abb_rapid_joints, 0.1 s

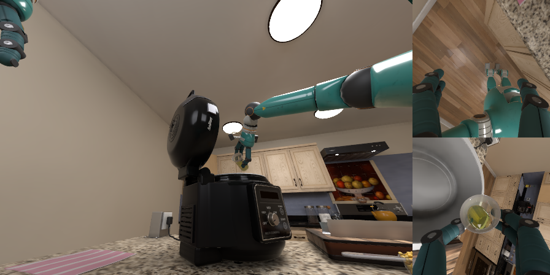R joints -16 136 59 70 -85 66 -147, 642 -441 1259, 74 -22 -64, 62 -14 77, 35, tips 0 -27 145, 12 25 146, -12 26 146. L joints 163 80 -94 94 -47 115 -35, 382 242 1243, 0 0 -100, 0 -100 0, 126, tips 0 75 145, 12 -74 147, -12 -74 147. Torso joints 411. Camera 160 -29 1053, 79 -38 48, -43 -90 0
T_ROB_R: MoveAbsJ [-16.4,136.1,59.4,69.8,-85.4,66.4,-146.5], vmax, fine, tool0;
T_ROB_R: g_MoveTo 35.3;
T_ROB_R: Set_thumb [0.0,-27.2,144.8];
T_ROB_R: Set_index [11.5,25.0,146.0];
T_ROB_R: Set_middle [-11.5,25.6,146.3];
T_ROB_L: MoveAbsJ [163.1,79.7,-94.3,94.5,-47.4,115.1,-35.4], vmax, fine, tool0;
T_ROB_L: g_MoveTo 126.1;
T_ROB_L: Set_thumb [0.0,75.2,145.4];
T_ROB_L: Set_index [11.5,-74.1,146.5];
T_ROB_L: Set_middle [-11.5,-74.1,146.5];
Set_torso [411.0];

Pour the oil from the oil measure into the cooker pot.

T_ROB_R: MoveAbsJ [-14.4,133.9,57.5,76.5,-92.2,63.2,-145.9], vmax, fine, tool0;
T_ROB_R: g_MoveTo 20.4;
T_ROB_R: Set_thumb [0.0,-13.4,140.7];
T_ROB_R: Set_index [11.5,15.3,143.2];
T_ROB_R: Set_middle [-11.5,14.9,143.4];
